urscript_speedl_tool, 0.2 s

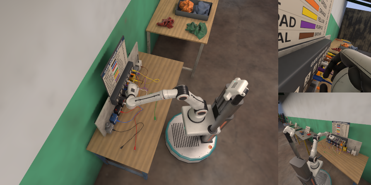R -194 1576 937, -30 87 40, 31 -31 90, 6, tips 24 47 155, 27 87 157, 9 62 104, -15 58 90, -31 57 81. Base. Camera 1819, -5 87 50, 100 5 0

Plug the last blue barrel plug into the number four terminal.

speedl(in_tool([0.000, 0.000, 0.000, 0.00, 0.00, 0.00]), a=5)
rq_move(249)
set_thumb([0.000, 0.015, 0.000])
set_index([-0.003, -0.011, -0.004])
set_middle([0.000, 0.000, 0.000])
set_ring([0.000, -0.007, 0.019])
set_little([0.001, -0.004, 0.017])
set_base([0.000, 0.000, 0.00])
